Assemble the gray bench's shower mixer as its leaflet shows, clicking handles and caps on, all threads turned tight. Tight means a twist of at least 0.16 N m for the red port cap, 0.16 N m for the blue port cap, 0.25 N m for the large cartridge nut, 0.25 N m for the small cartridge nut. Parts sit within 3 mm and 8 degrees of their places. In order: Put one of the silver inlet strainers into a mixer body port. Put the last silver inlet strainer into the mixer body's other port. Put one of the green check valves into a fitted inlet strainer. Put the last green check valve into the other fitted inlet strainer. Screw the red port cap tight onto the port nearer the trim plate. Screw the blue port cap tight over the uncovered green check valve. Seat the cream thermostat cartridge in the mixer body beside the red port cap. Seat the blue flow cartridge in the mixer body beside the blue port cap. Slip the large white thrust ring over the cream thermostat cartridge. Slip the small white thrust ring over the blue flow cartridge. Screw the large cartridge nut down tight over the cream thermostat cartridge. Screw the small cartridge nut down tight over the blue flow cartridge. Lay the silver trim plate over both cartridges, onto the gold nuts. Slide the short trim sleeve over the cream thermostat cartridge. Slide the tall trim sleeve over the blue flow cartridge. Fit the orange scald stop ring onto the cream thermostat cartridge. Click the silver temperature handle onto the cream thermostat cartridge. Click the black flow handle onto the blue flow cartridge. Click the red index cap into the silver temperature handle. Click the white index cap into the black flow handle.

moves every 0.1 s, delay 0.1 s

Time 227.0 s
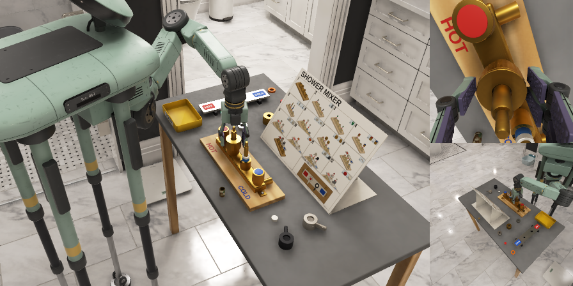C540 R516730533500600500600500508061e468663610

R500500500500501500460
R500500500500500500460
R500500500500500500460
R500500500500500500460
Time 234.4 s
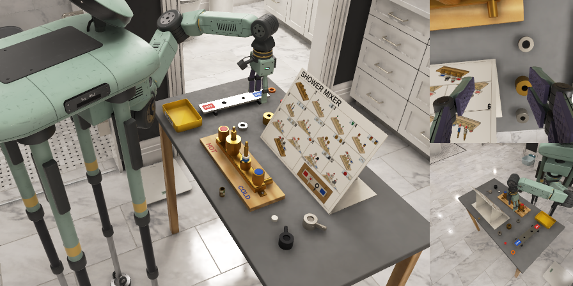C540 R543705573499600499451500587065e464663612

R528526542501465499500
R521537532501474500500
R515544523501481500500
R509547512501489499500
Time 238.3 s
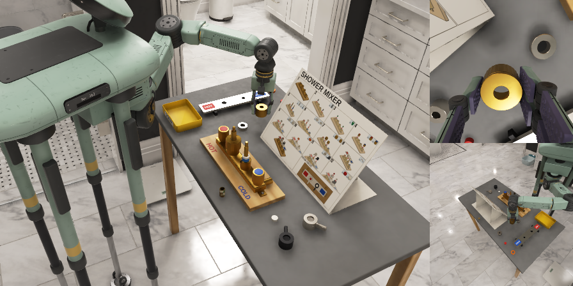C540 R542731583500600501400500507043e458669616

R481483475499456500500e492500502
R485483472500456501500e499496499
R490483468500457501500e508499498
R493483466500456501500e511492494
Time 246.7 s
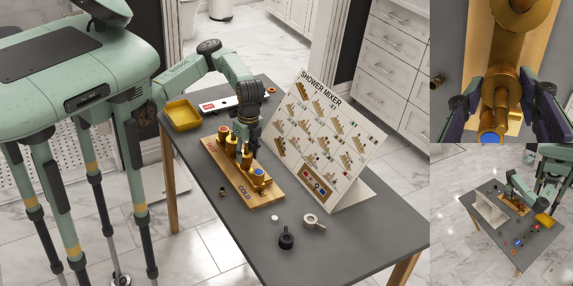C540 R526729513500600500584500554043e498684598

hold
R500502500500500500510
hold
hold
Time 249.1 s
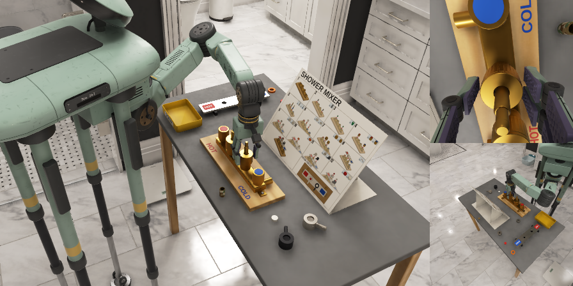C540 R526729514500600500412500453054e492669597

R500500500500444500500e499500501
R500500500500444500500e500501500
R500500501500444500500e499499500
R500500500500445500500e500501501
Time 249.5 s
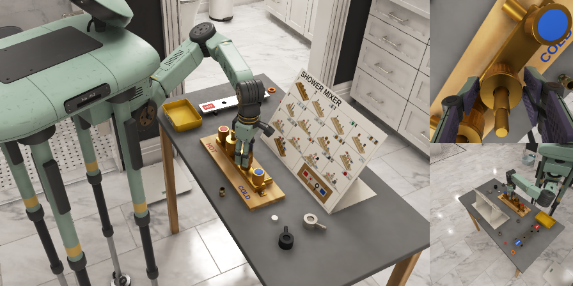C540 R526729513500600500462500408054e492668597

R500500500500444500500e501503501
R500501500500444500500e499497499
R500500500500444500500e500500500
R500500500500445500500e499497500
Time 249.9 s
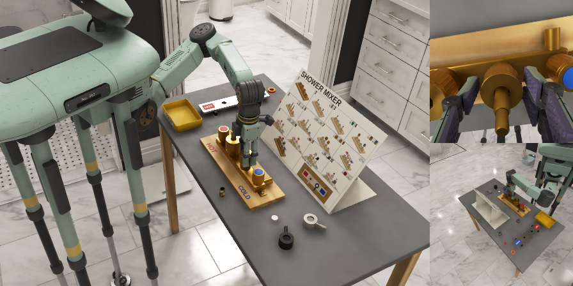C540 R526730514500600500547500412054e492668598

R500500500500445500500e501502500
R500500500500447500500e500500500
R500500500500462500500
R500500500500483500500
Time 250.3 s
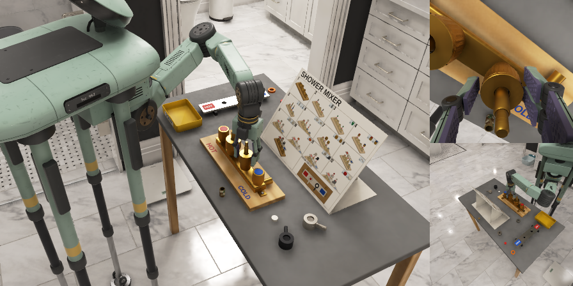C540 R526729513500600500595500467054e492668597

hold
R500500500500500500460
R500500500500500500460
R500500500500500500460
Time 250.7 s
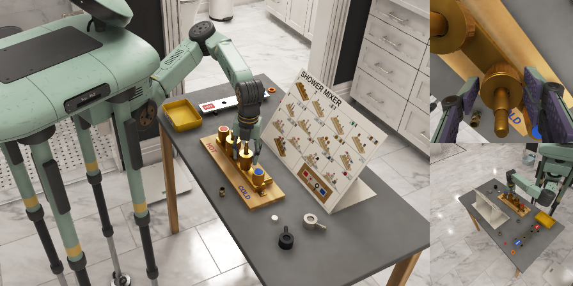C540 R526730514500600500597500475051e492667597

R500500500500500500460
R500500500500500500490
R500500500500500500490
R500500500500502500490
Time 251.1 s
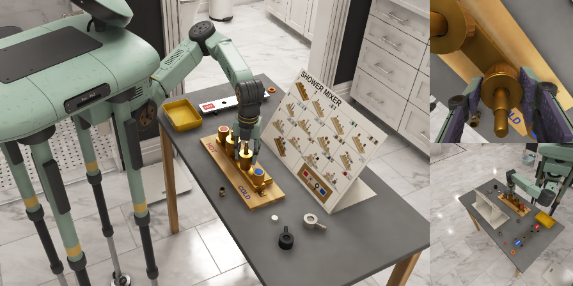C540 R526730514500600500597500475044e492667597

R500500500500518500500
R500500500500539500500
R500500500500553500500e508523503
R500500500500556500500
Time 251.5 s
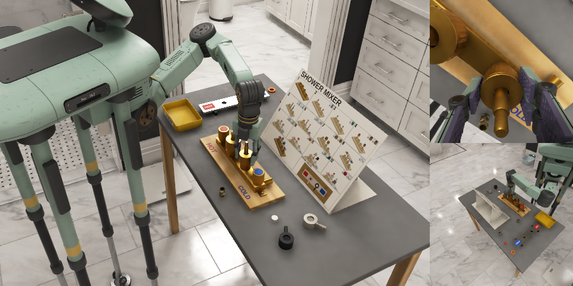C540 R526730514500600500582500443044e494672598

R499500500500556500500
R499500500500556500500e507521500
R499500500500556500500
R499500500500555500500e505513498
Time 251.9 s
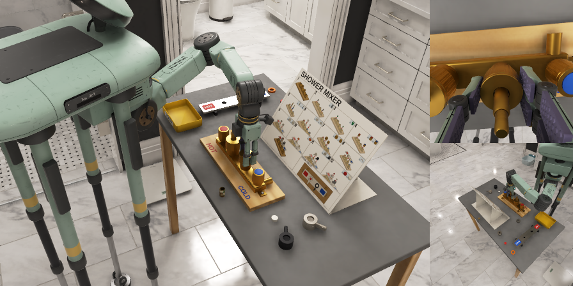C540 R526730513500600500516500401044e497681598

R499500500500555500500e501501499
R499500500500557500500
R499500500500556500500e499497500
R499500500500555500500e499497500
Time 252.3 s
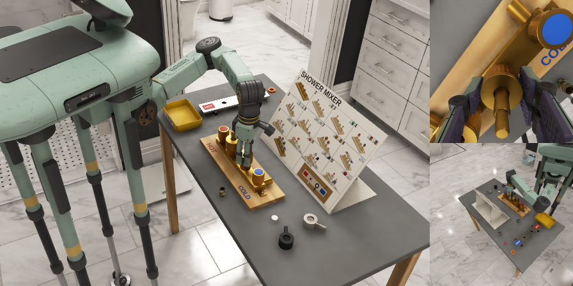C540 R526730513500600500442500419044e497683598

R499500500500556500500
R499500501501557500500e500499500
R500500501500557500500e500499499
R500500501500557500500e499498500
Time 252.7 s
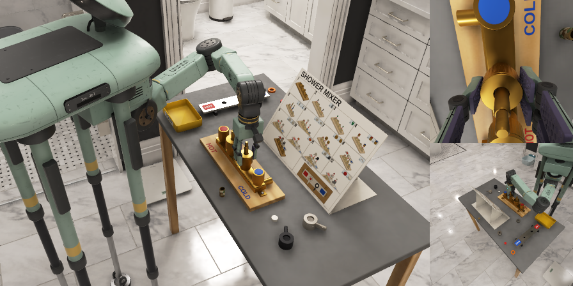C540 R526730513500600500401500484044e497682598

R500500501500556499500e498497501
R500500501500556499500
R500500501500556499500e501505500
R500500501500556499500e499499500
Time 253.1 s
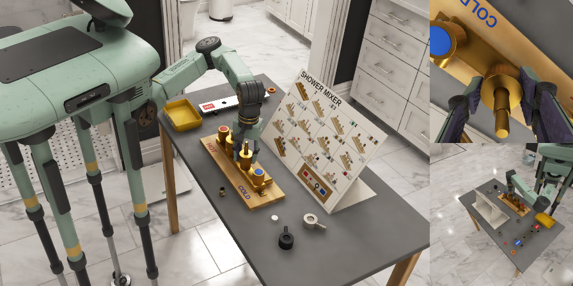C540 R526730513499600500414500551044e497682598

R500500500500555499500
R500500500500556499500e498496501
R500500500500556500500e498496502
R500500500500556500500
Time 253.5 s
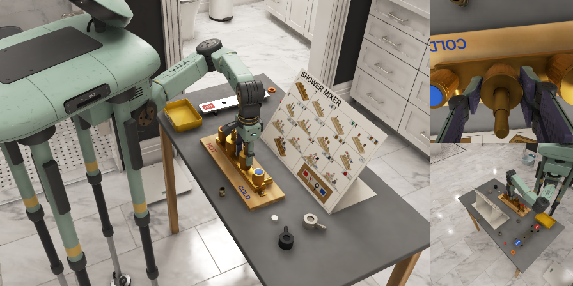C540 R526730513500600500475500597044e497683598

R500500500500557500500e499500502
R500500500500556500500
R500500500500556500500e501506501
R500500500500555500500
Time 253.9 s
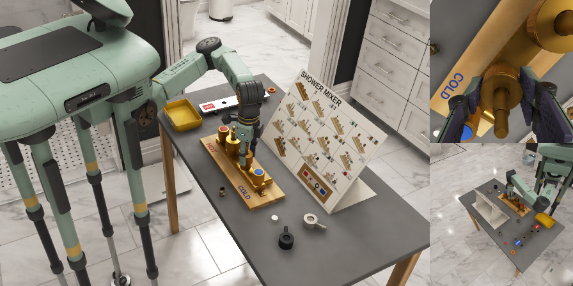C540 R526730513500600500551500586044e497683598

R500500500500538500500
R500500500500517500500
hold
hold
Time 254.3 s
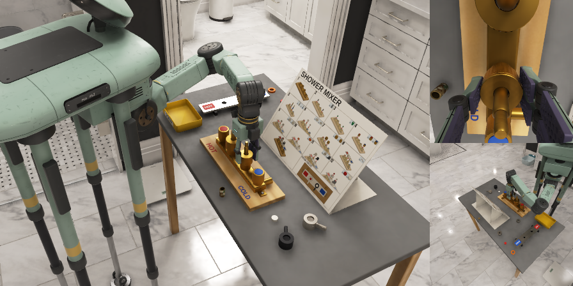C540 R526730514500600500588500547044e499687598

R500500500500500500510
hold
hold
hold
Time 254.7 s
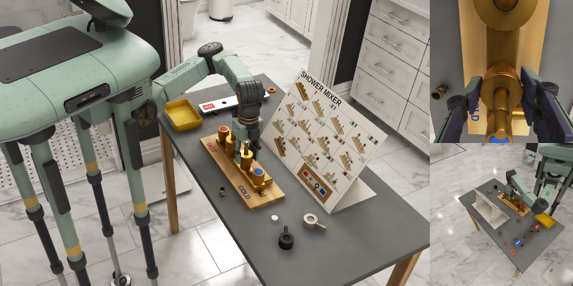C540 R526730513500600500588500547052e499687598

R500500500500498500500
R500500500500482500500
R500500500500461500500
R500500500500448500500
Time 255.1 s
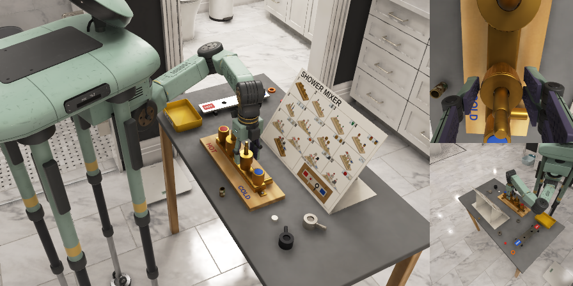C540 R526730513500600500584500554054e498686598

R500499500499444500500
R500499500499444500500
R500500500500444500500
R500500500500444500500
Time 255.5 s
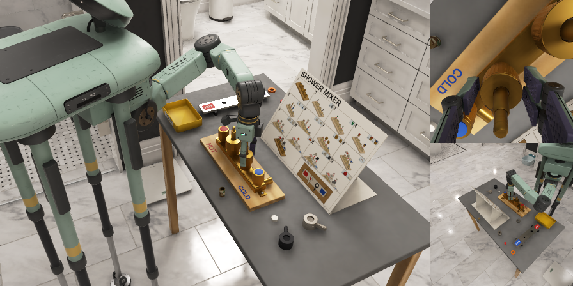C540 R526730514500600500514500599054e495677598

R500500500500444500500
R500500500500444500500
R500500500500445500500e494485499
R500500500499444500500e498497500
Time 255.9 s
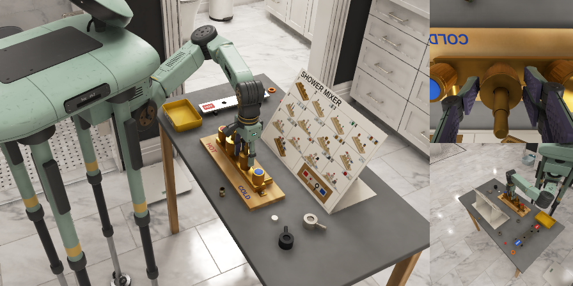C540 R526730513500600501440499580054e493669597

R500500500499443500500
R500500500500444500500e500501501
R500500500500444500500e500500500
R500500500500444500500e503507501
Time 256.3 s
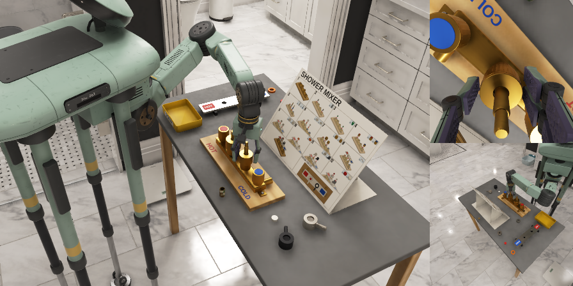C540 R526730513500600500401500513054e492669597

R500500501500445500500e499498500
R500500500500444500500e501502500
R500500500500444500500e499499500
R500500500500444500500e499499500
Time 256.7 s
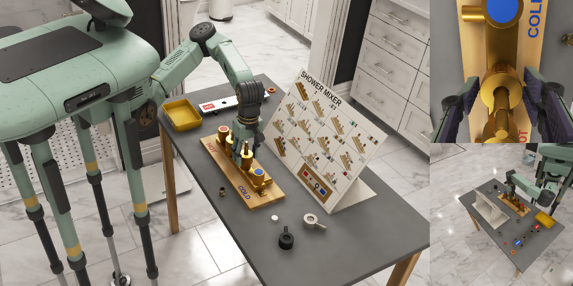C540 R526730513500600500421500439054e492669598

R500500500500444500500e500499499
R500499500500444500500e501501500
R500500500500443500500e501503501
R500500500500444500500e498496500
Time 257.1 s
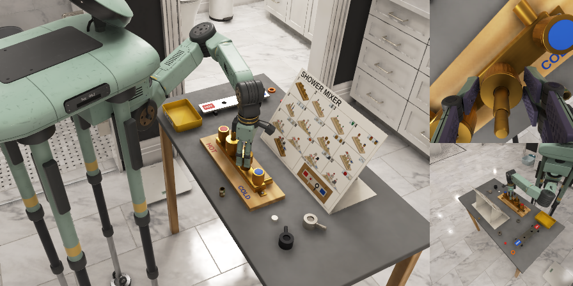C540 R526730513500600500478500403054e492669597

R500500500500444500500e500501500
R500500500500444500500e500499500
R500500500500445500500e502506501
R500500500500445500500
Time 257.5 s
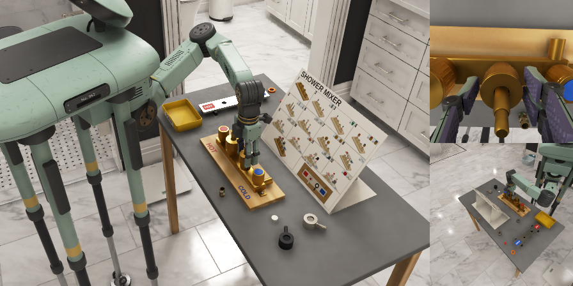C540 R526730513500600500562500421054e492669598

R500500500500445500500e496489498
R500500500500462500500
R500500500499483500500
hold
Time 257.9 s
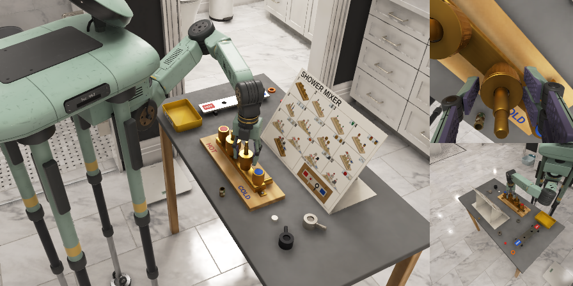C540 R526730513500600500596500473054e491665597

R500500500500500500460
R500500499500501500460
R500500499500501500460
R500500500500500500460
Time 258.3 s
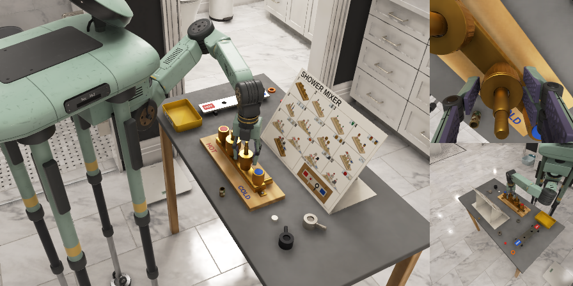C540 R526730513500600500597500474050e491665597

R500500500500500500490
R500500500500500500490
R500500500500502500490
R500500500500518500500
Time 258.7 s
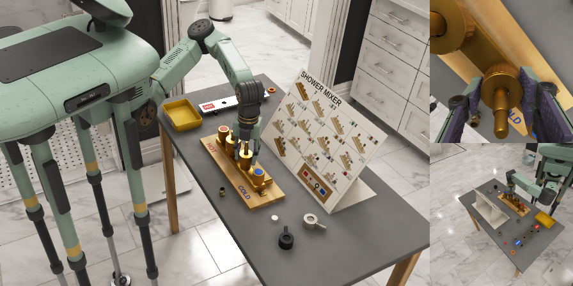C540 R526730513500600500597500474044e491665597

R500500500500539500500
R500500500500553500500
R500500500500556500500e509524502
R500500500500556500500
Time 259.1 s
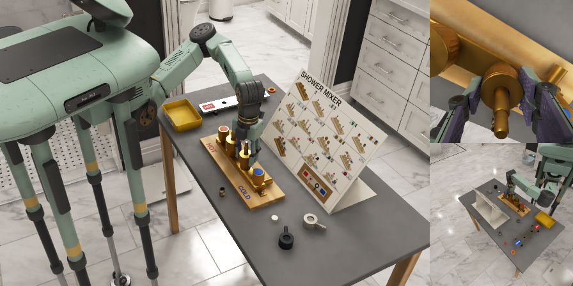C540 R526730513500600500576500435043e493670598

R500500500500555500500
R500500500500555500500
R500500500500557500500e508522499
R500500500500557500500
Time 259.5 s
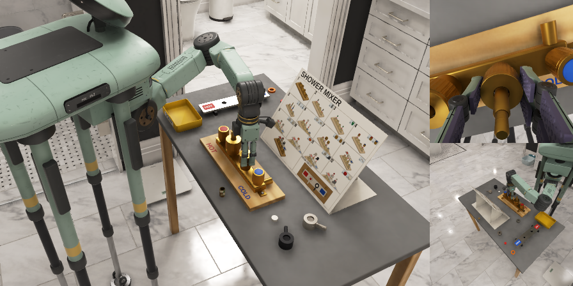C540 R526730513500600500507500400043e496679598

R500500500500556500500e501503500
R500500500500555500500
R500500500500556499500e500499499
R500500500500556499500e499497500
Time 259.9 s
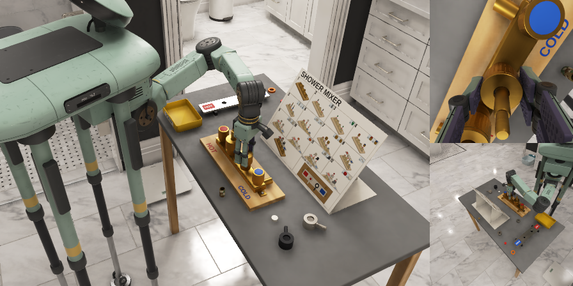C540 R526730513499600500427500432043e497683598

R500500500500556499500
R500500500500556499500e499497500
R500500500500557499500e499497500
R500500500500556499500
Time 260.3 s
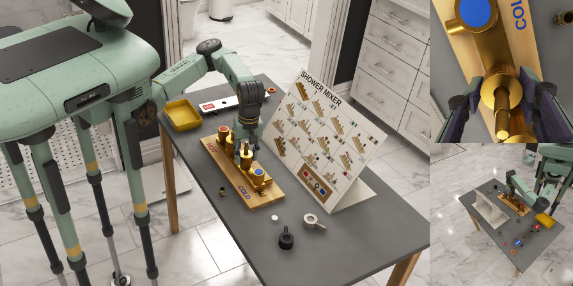C540 R526730513499600500400499503043e497682598

R500500500500557499500e499498500
R500500500500557499500
R500500500500557499500e501505500
R500500500500555499500e499498500
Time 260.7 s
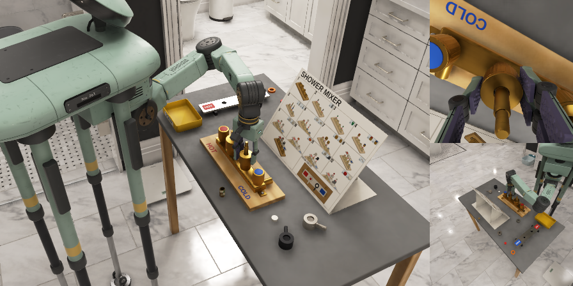C540 R526730513500600500433499574043e498684598

R500500500500556499500
R500500500500557500500e499499501
R500500500499556500500e498498501
R500500500500556500500
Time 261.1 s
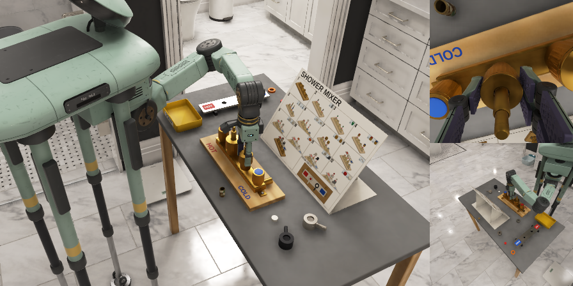C540 R526730513500600501495499600043e498683598

R500500500500557500500
R500500500500556500500
R500500500500555500500
R500500500500539500500
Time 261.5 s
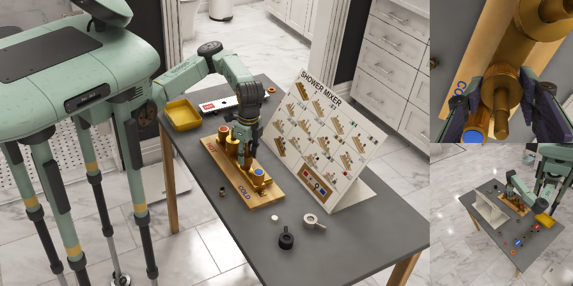C540 R526730513500600500568500574043e499687598

R500500500500517500500
hold
hold
R500500500500500500510
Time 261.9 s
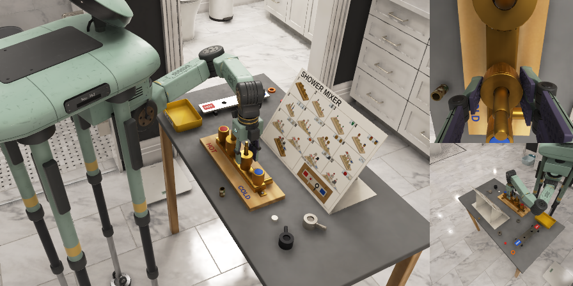C540 R526730513500600500589500546043e499690597

hold
hold
hold
R500500500500498500500
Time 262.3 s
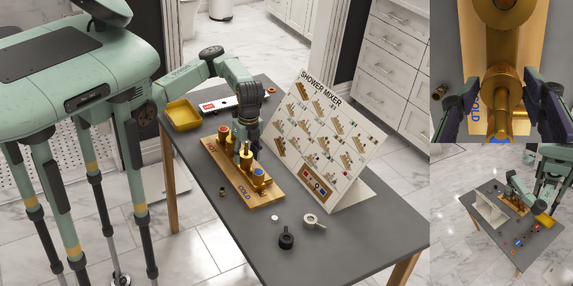C540 R526730513500600500589500546054e499690597

R500500500500481500500
R500500500500460500500
R500500501500446500500
R500500501499442500500
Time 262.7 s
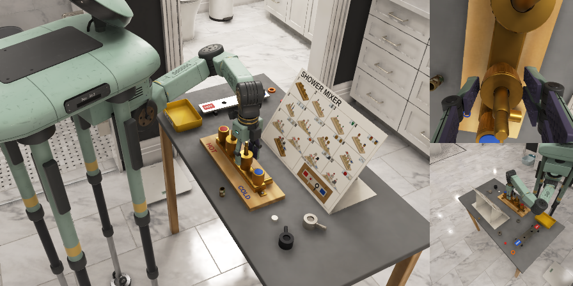C540 R526730513500600500574500567054e499687597

R500500500499442500500
R500500500500442500500
R500500500500442500500
R500499500499443500500
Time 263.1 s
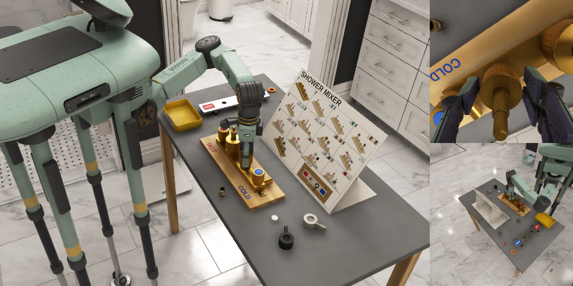C540 R526730514500600500500500600054e496680598

R500499500499443500500
R500500500500441500500
R500500500500441500500e494481497
R500500500500443500500e497493500
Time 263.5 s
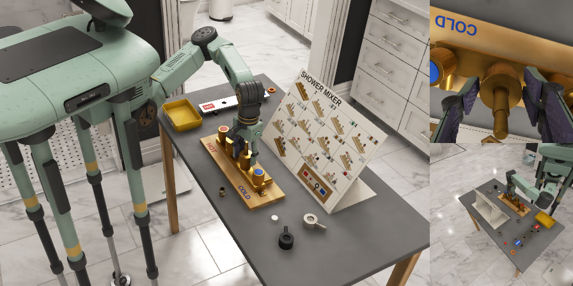C540 R526730514500600500427500568054e493671598

R500500500499441500500
R500500500499441500500e500502501
R500499500500441500500e500500500
R500500499500442500500e503506501
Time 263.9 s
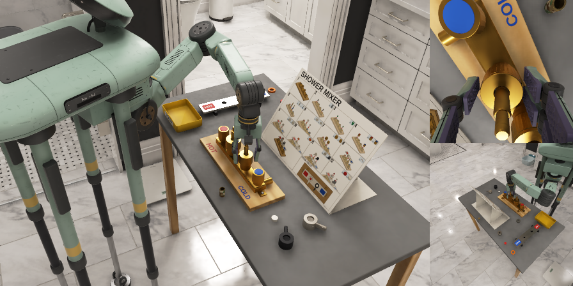C540 R526730513500600500401500483054e492669598

R500500500500442500500
R500500500500441500500e500501501
R500500501500443500500e499500500
R500500500500442500500e502506501
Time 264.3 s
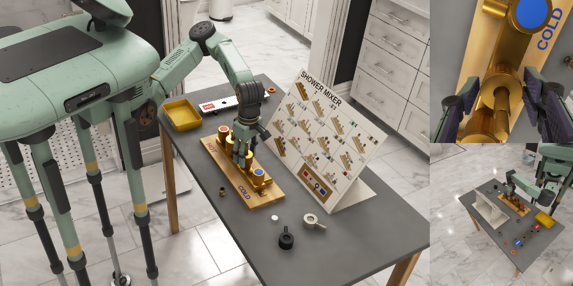C540 R526730513500600500445500417054e492669597

R500500500500442500500e500499500
R500500500500442500500e501504502
R500500500500442500500e499500501
R500500500500442500500e499498500
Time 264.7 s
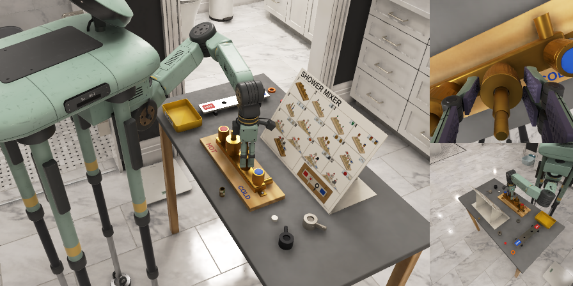C540 R526730514500600500513500401054e493669598

R500500500500443500500e500499500
R500500500500443500500e498495500
R500500500499441500500e500500499
R500500500500443500500e498496500
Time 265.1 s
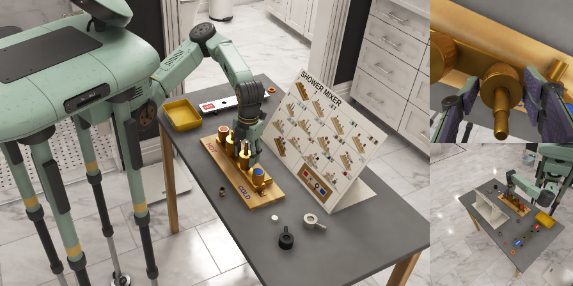C540 R526730514500600500587500451054e492668597

R500500500500460500500
R500500500500483500500
hold
R500500500500500500460
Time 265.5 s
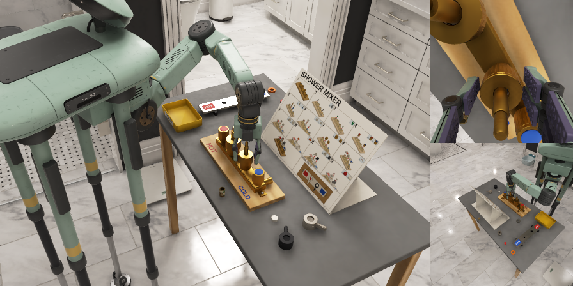C540 R526730513500600500600500495054e491666597

R500500500500500500460
R500500500500500500460
R500500500500500500460
R500500500500500500490
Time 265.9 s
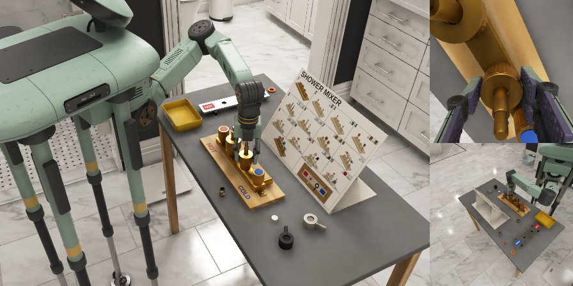C540 R526730514500600500600500495044e491666597

R500500500500500500490
R500500500500502500490
R500500500500519500500
R500500500500541500500
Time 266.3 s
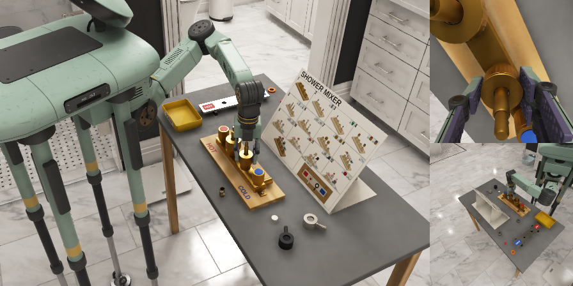C540 R526730514500600500600500492043e492667597

R500500500500554500500e509524503
R500500500500559500500
R500500500500559500500
R500500500500558500500
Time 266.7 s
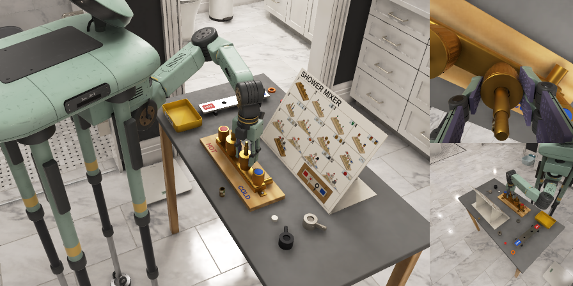C540 R526730514500600500574500433043e494674598

R500500500500559500500e508523499
R500500500500560500500
R500500500500559500500e503508499
R499500500500559500500e500500500
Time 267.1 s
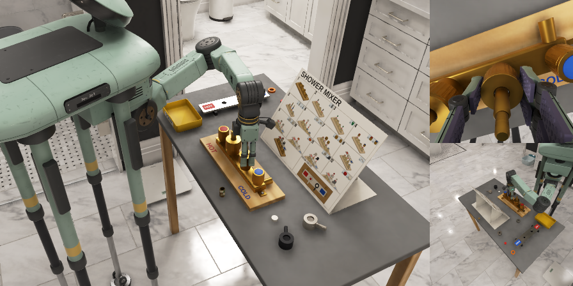C540 R526730514500600500501500400043e497683598

R499500500500559500500e499497500
R499500500500560500500e499497500
R499500500500559500500
R499500500500559500500e500498499
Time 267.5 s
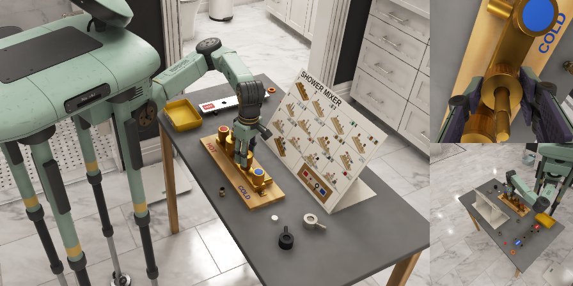C540 R526730513500600500420500440043e497683598

R499500500500558500500e499496500
R499500500500559500500
R499500500500558499500e499498500
R499500501500559499500
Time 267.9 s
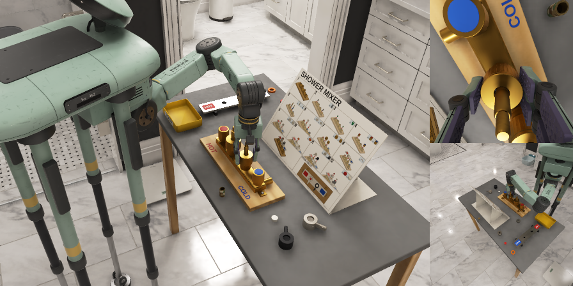C540 R526730513499600500402499518043e497683598

R499500500500559499500e500501500
R500500501500560499500e498499502
R500500500500560499500
R500500501500559499500e498498501
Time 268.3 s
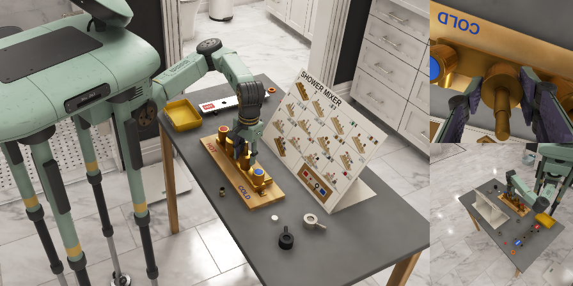C540 R526730513500600500438500579043e497683598

R500500501500547500500e498496501
R500500501500531500500
R500500501500521500500
R500500501500519500500
